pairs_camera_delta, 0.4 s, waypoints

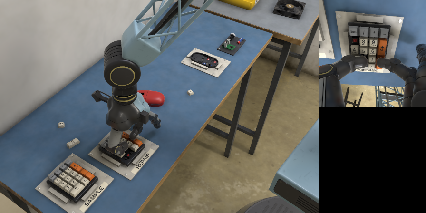R -87 100 945, -1 70 71, 53 -60 60, 18, tips 0 -23 159, 30 101 174, 0 18 160, -30 100 174. Base. Camera 780, 1 -70 -71

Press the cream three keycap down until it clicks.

position x=+0 y=-5 z=-4 rotation rx=+0.2 ry=+0.1 rz=+0.2 grip=+1 thumb thumb_x=+0 thumb_y=+2 thumb_z=-1 index index_x=+0 index_y=+21 index_z=-14 middle middle_x=+0 middle_y=+0 middle_z=+0 ring ring_x=+0 ring_y=+19 ring_z=-12 | base forward=+0 left=+0 turn_left=+0.0
